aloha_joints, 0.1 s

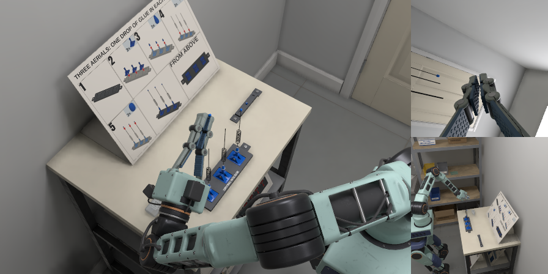R joints -68 57 -28 103 -59 102 13, 442 94 277, 27 -91 31, 60 41 69, 4. Torso joints 389. Base. Camera 111 557 1084, 32 -45 -83, -82 -57 0
[-1.184, 1.001, -0.488, 1.793, -1.022, 1.773, 0.234, 0.03, 0.389, 0.000, 0.000, 0.000]

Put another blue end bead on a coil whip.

[-1.301, 1.041, -0.482, 1.905, -1.068, 1.754, 0.086, 0.00, 0.390, 0.000, 0.000, 0.000]
